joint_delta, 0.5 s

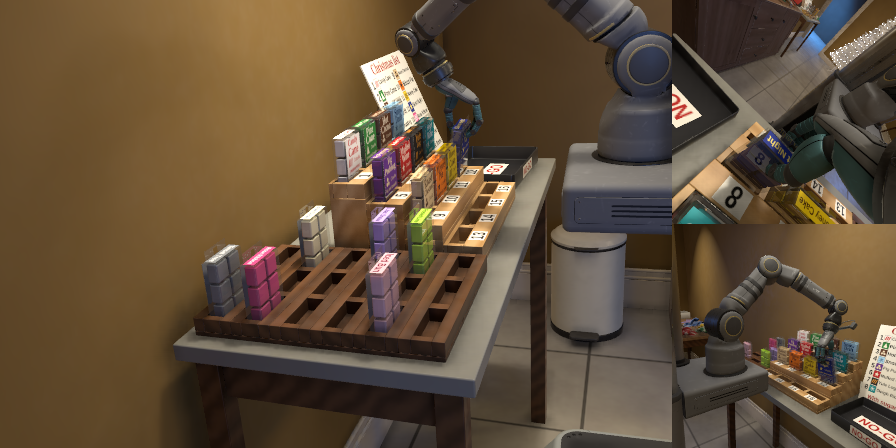R joints -8 38 -37 92 6 82 152, 395 -176 946, 12 -7 -99, -99 2 -13, 20, tips 13 23 104, 18 56 105, 3 56 105. Torso joints 572. Base. Camera 128 1277 1259, 35 -88 -32, -94 -33 -10

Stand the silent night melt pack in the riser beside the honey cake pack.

R561599530385527579464485t501512496i499493498m500495498 B500500500
